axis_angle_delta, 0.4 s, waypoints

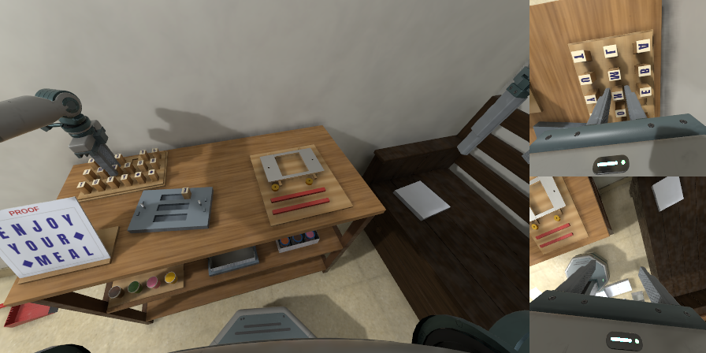R 388 -472 326, 0 0 -100, -30 -96 0, 102. L 665 517 45, 0 0 -100, 98 19 0, 32. Base. Camera 132 -5 584, 65 -4 -76, -6 -100 0

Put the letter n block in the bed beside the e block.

right position: 0.0 0.0 0.0
left position: 0.0 0.0 1.5; rotation: 0.00 -1.00 0.09 0.1; gripper: 1.5
base: 0.0 0.0 0.0
